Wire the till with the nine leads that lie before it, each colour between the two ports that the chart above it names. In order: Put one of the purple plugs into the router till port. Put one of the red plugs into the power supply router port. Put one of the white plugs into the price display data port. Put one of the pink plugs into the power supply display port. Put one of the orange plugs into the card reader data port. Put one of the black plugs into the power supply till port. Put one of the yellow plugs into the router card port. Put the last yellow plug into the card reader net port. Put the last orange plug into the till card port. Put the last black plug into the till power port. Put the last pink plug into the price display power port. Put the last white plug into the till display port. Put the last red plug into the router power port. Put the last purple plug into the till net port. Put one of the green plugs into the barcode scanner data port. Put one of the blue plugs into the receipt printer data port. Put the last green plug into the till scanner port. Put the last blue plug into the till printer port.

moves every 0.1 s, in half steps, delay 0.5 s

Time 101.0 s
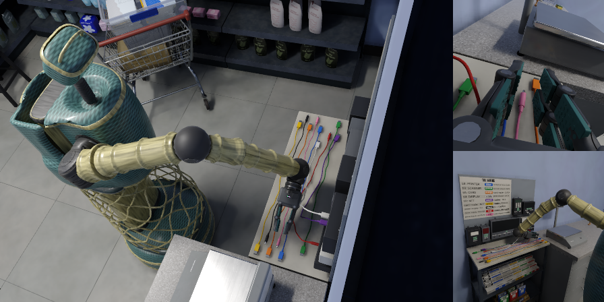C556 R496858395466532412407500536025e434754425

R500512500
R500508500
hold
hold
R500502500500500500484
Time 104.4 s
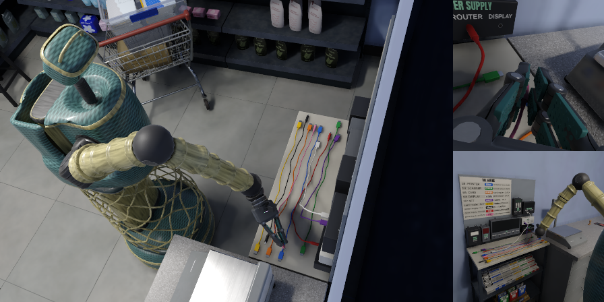C556 R495856382547547425416499446010e411724406

R508494483495462489500e445536378
R509494485495464489500e448534396
R513496485495468489500e452538408
R516496486496476491500e454544413
R510498489498486495500e470530443
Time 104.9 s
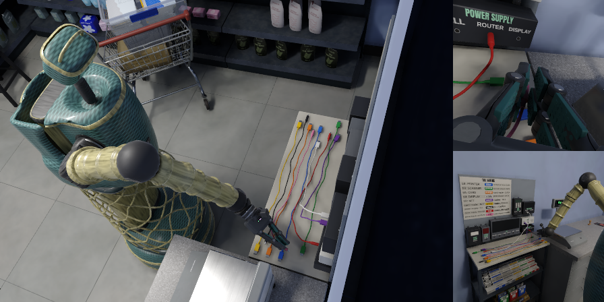C556 R496854379572541444439499421010e401725385

R504498494e487512477
hold
hold
hold
hold
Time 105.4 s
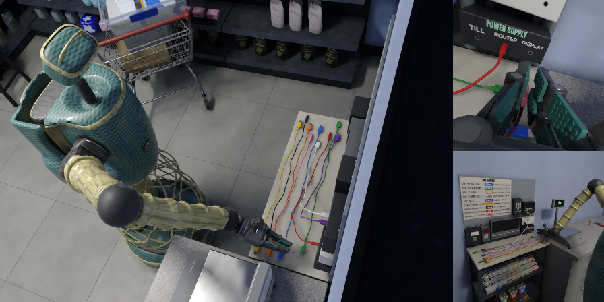C556 R499853375588532465463500407010e389734363

hold
R502498499
hold
R500500500
hold
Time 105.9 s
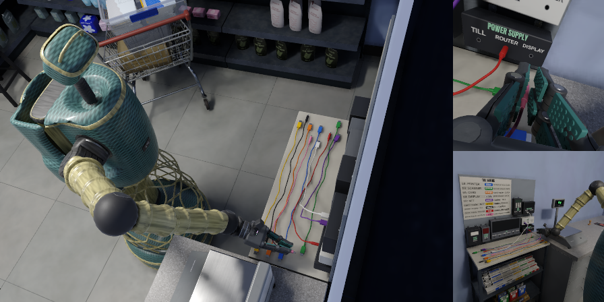C556 R499853375589532466464500407010e389734362

hold
R524494491
R549490482
R559492480e518506511
R553496482e521508512
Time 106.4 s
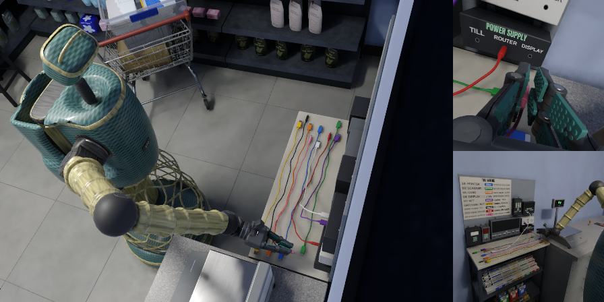C556 R499853374589531466464500407010e389735362

R540498486e517510508
R528498489e511508504
R520498491
R515500493
R512500497
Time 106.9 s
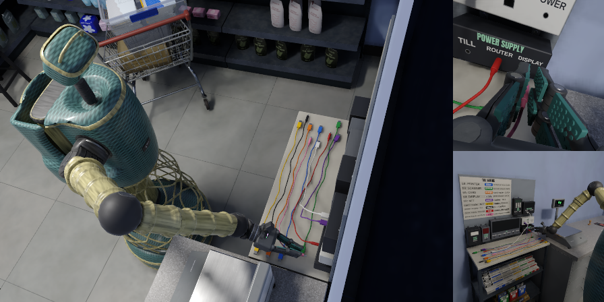C556 R511851370589532466464500407010e392736364

R511500495
hold
hold
R505500498
hold
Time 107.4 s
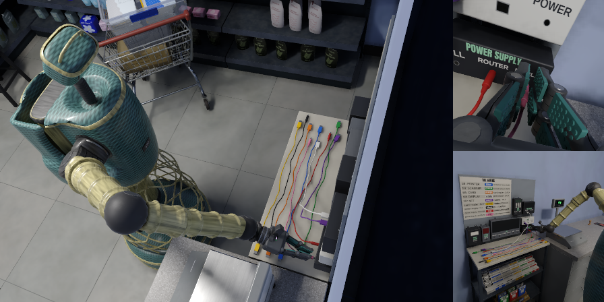C556 R516851368589532466464500407010e394738364

hold
R511500495
R516500493
R520500491
R522502490
hold
R515500493
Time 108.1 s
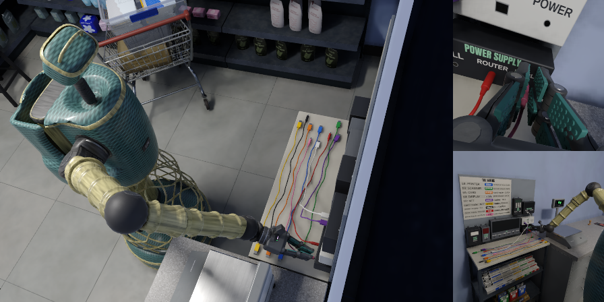C556 R517851368588532466464500407010e395738364

hold
hold
R507500497
R499500498
R497500499
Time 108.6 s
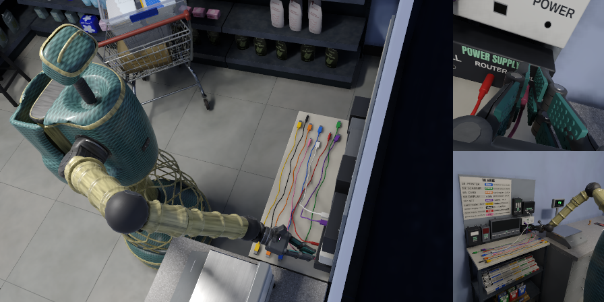C556 R518851368588533466464500407010e395738365

R498500501
Re505496506
hold
hold
hold
hold
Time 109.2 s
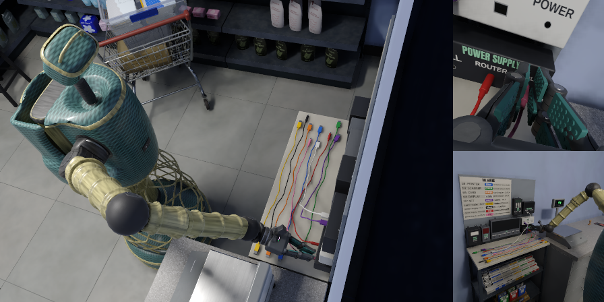C556 R518851368589531466464500407010e395739364

R498500501500500500510
hold
hold
R500498500
hold
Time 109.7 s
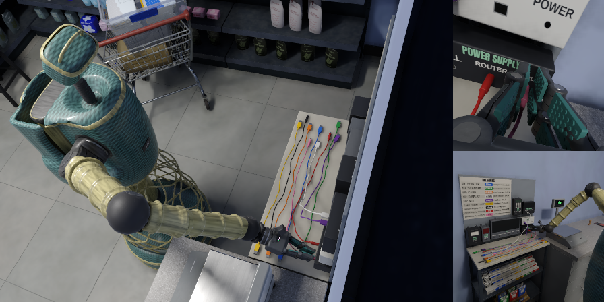C556 R518851368589531466464500407010e395739365

hold
hold
hold
hold
R499498503
hold
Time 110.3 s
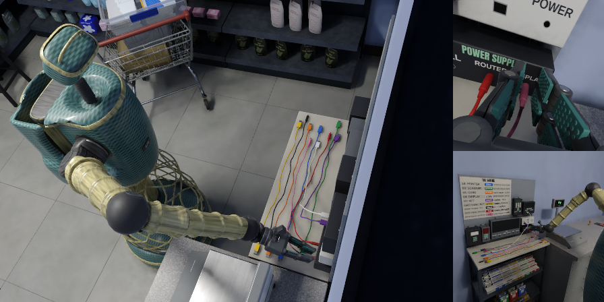C556 R518851368589531466464500407020e395739364

R499500503
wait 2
R478488510500502500506
R460478518501506502500
R460480518502518505500e500456539
R471488513504530509500
R478494514505536511500
R478494514507538510500
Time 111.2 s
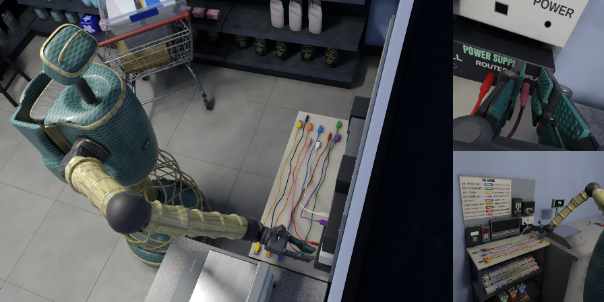C556 R517851368589531466464500407020e394737365

R474494514507538510500
R475494513506538508500e525476565
R476496515505540506500
R477498517505540506500
R475500518504540505500
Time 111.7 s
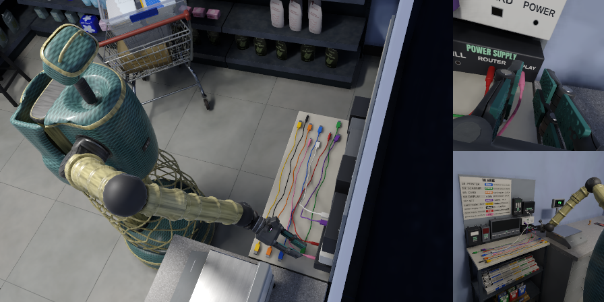C556 R507848372574540446441500419026e398727378

R474502516503540503500
R475506518501540502500
R478508519500540500500
R478508519498540501500
R478510519496540500500
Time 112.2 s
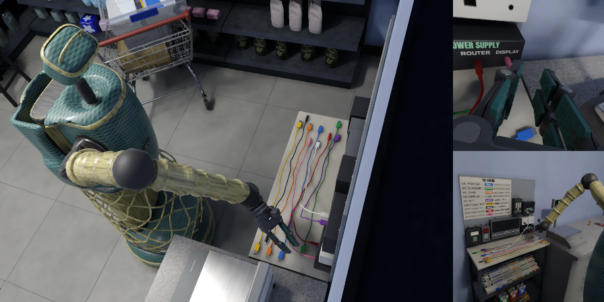C556 R501847376552546428419500441026e404724392

R480512520495538498500
R482514519493538499500e540532539
R484516518491538500500
R486516517489538500500
R485520516490538502500
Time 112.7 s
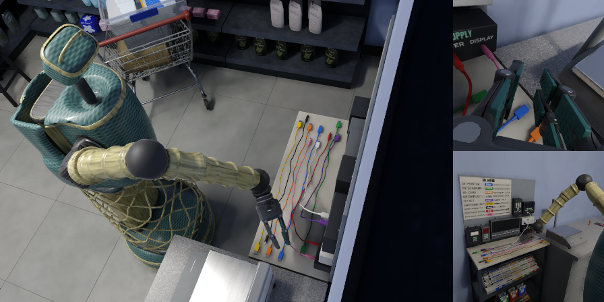C556 R494849380522547415403500474026e412729400

R488522512488538503500
R491524509488536503500
R493522508488534503500
R495514504492522501500
hold
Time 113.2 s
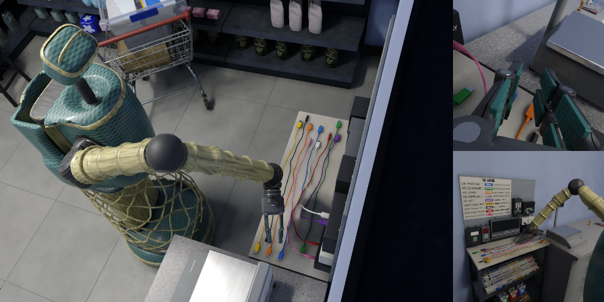C556 R489853385491540409400500510026e423739409

hold
hold
R489518485500500500496
R478536471
R482538475
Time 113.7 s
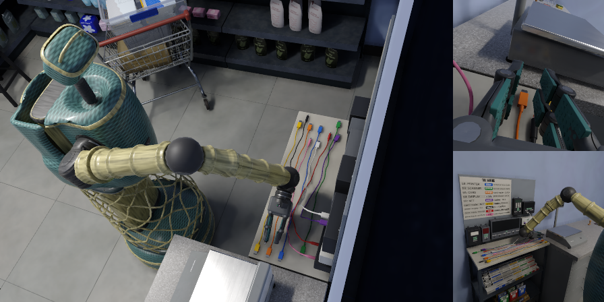C556 R487858386466532412407500536026e430750413

R493532490
R500524500
R499518503
R498512501
R500508500
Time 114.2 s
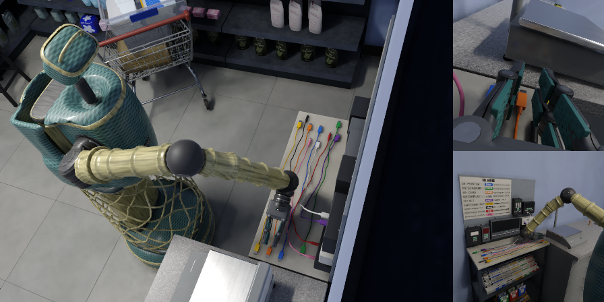C556 R484864382466532412407500536022e430753410

hold
hold
R500504500500500500478
hold
hold
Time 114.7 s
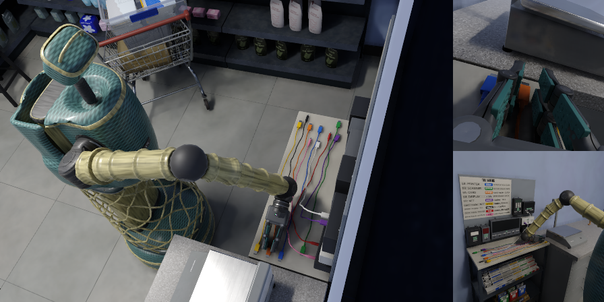C556 R484868382466532412407500536022e431756410

hold
hold
hold
R502478504500492500500
R505454506500484500500
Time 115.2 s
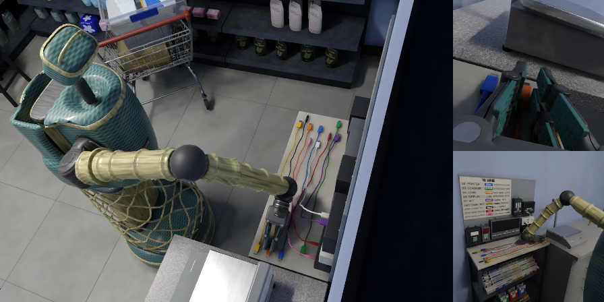C556 R484868382465532412407499536015e431756410

R507436515499474498500
R509430520500466500500
R514432526500462500500
R516436530500462500500
R518438534500464500500
R520438535500464500500
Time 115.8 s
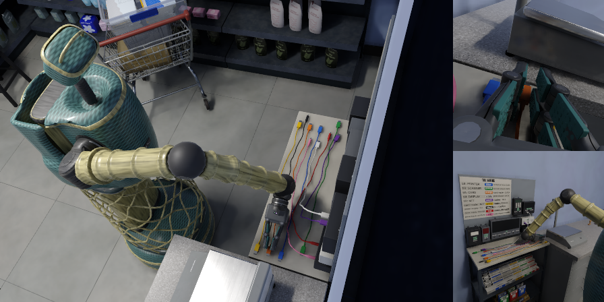C556 R485862383473531409404500528015e428747412

R521440537500462500500
R522444538500462500500
R523444540500462500500
R525446541500464500500
R526446543500462500500
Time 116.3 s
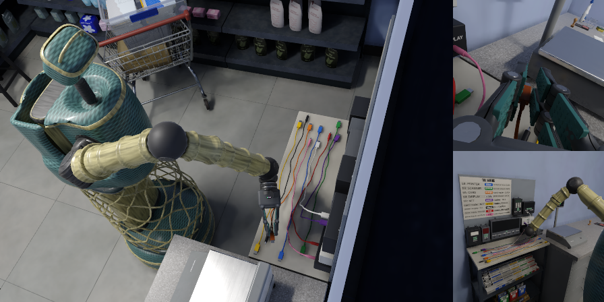C556 R489844391507531405400500493015e417727417

R528448542500462500500
R528448542502462499500
R531450543502462499500
R535452543500462500500
R537454543500462500500
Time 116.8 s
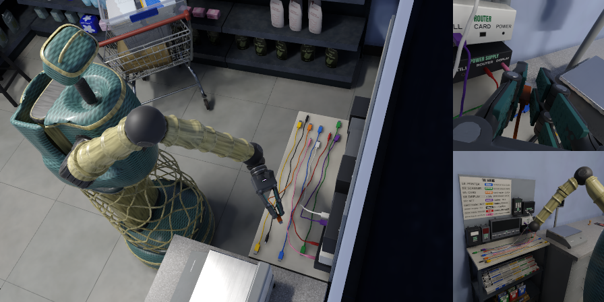C556 R495828402539531414409499458015e406713419

R541454541500460500500e463476477
R543454537500460500500
R549458535500462500500
R554464528502464499500
R552476514502470499500
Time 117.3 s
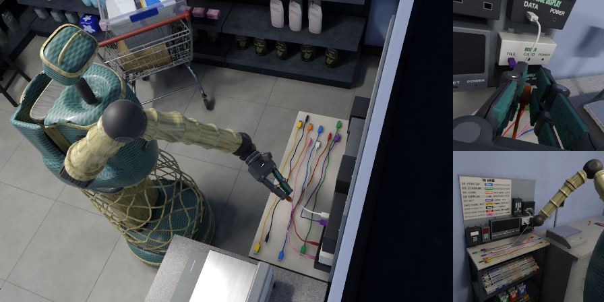C556 R504815414567531433429499429015e395704416

R544488500502478499500
R524496496
hold
hold
R500500500500500500500
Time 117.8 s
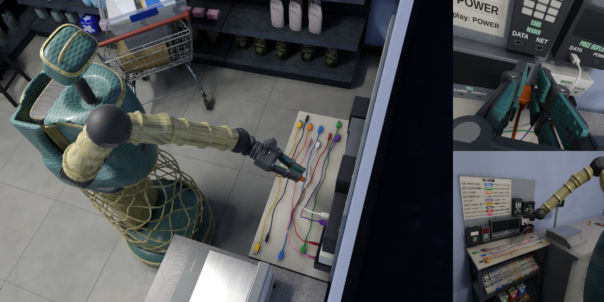C556 R517803424586532459457499410015e389702407

R502500499
hold
hold
R515496495e505502506
R541494484e516510506
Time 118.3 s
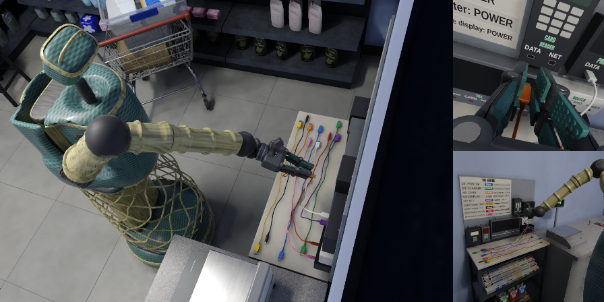C556 R521802423588532466464500407015e389704404

R556494479e523518503
R558496478e526520499
R548496480e522518499
R535498486e517516499
R525500491e513512499
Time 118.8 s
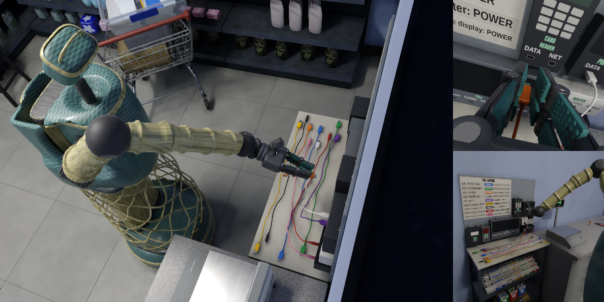C556 R524802422588532466464500407015e391705404

R517498494e509506500
R512500497e506504499
R511500495e506506499
R511500495
hold
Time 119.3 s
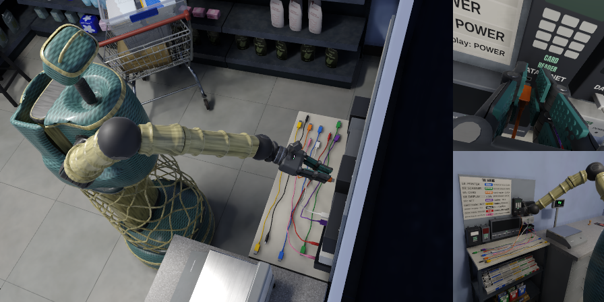C556 R537801417588532466464500407015e396709405

hold
R512502497
R515502495
R519502494
R523502492
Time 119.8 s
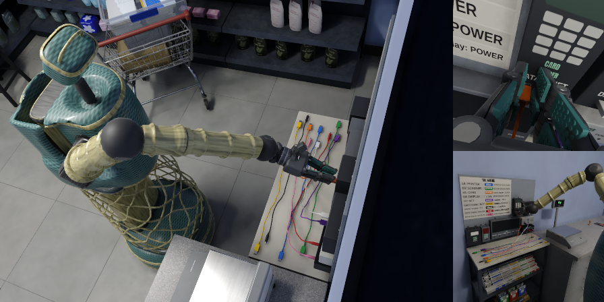C556 R539801416588533466464500407015e397710405

R517502494
R517502494498500496500
hold
hold
R508500499
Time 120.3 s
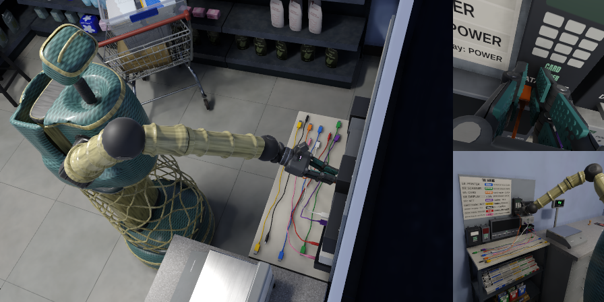C556 R540801416588533466464500407015e398710405

R498500501
hold
R499500503
hold
hold
R499500503500498500510
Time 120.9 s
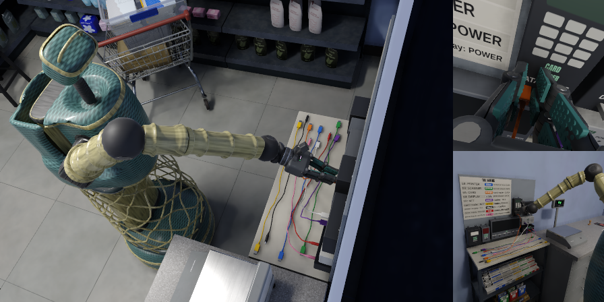C556 R540801416588532466464499407015e398710405

hold
R498500501500500500500
hold
hold
hold
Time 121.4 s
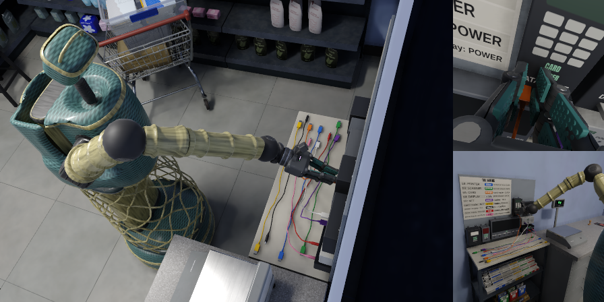C556 R540801416588532466464499407015e398711404

R475492509500502500500
R450488516500506500500e472470515
R434490515500518500500e476466539
R430502510500532500500e488468560
R433516502500538500500e501478565
R437526496500540500500
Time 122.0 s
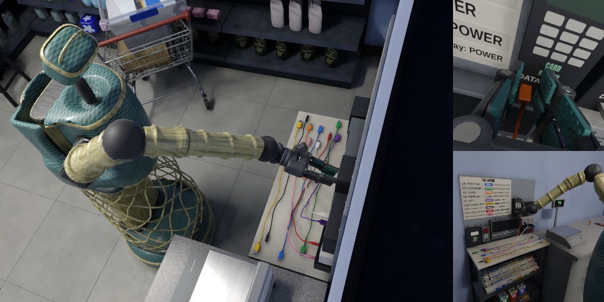C556 R540801416588532466464500407025e396710404

R438532489500540500500
R441538487500542500500
R447546485499542503500
R451550483499540503500
R453552479500540500500e538528535
